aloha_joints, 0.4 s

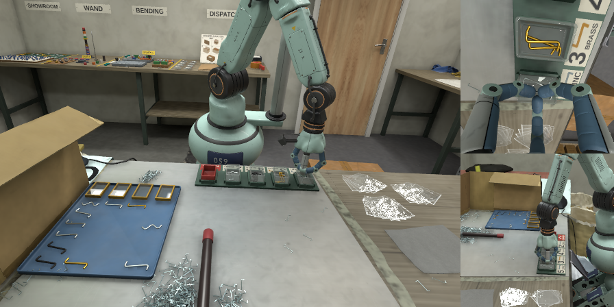R joints -43 18 126 -16 29 -99, 250 261 40, -1 -1 -100, -91 42 1, 7, tips 0 -12 132, 9 5 131, -10 6 131. Torso joints 168. Base. Camera 1017 14 488, -89 1 -45, -1 100 4
[-0.754, 0.319, 2.208, -0.275, 0.502, -1.725, 0.05, 0.000, -0.012, 0.132, 0.009, 0.005, 0.131, -0.010, 0.006, 0.131, 0.168, 0.000, 0.000, 0.000]

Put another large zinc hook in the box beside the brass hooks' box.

[-0.754, 0.319, 2.208, -0.275, 0.502, -1.724, 0.13, 0.000, -0.018, 0.133, 0.014, 0.009, 0.132, -0.015, 0.009, 0.133, 0.168, 0.000, 0.000, 0.000]
